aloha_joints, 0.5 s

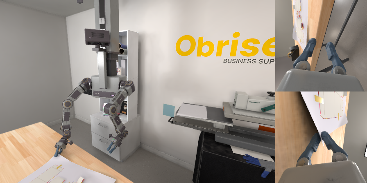R joints 51 24 40 52 -37 27 18, 471 -200 949, 84 23 -50, 48 13 87, 1. L joints 60 -19 -17 93 -7 91 89, 284 154 957, 81 -31 -50, -46 18 -87, 25. Torso joints 769. Base. Camera 1124 674 1671, -92 -32 -22, -33 94 1
[1.041, -0.327, -0.296, 1.617, -0.127, 1.594, 1.556, 0.35, 0.890, 0.410, 0.707, 0.911, -0.654, 0.469, 0.309, 0.02, 0.769, 0.000, 0.000, 0.000]

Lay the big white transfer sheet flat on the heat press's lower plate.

[1.041, -0.327, -0.296, 1.617, -0.127, 1.594, 1.556, 0.34, 0.896, 0.555, 0.613, 1.093, -0.837, 0.511, 0.210, 0.00, 0.769, 0.000, 0.000, 0.000]
